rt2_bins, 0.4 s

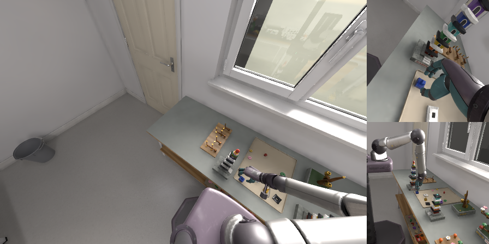R 398 -6 56, 0 0 -100, 18 98 0, 38, tips 15 21 124, 24 73 126, 6 73 125, -10 40 66, -21 39 60. Base. Camera 1 198 932, 47 37 -80, 61 -79 0

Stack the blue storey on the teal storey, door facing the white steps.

0 128 129 105 128 128 131 171 128 132 128 128 123 128 128 124 128 128 128 128 128 128 128 128 128 128
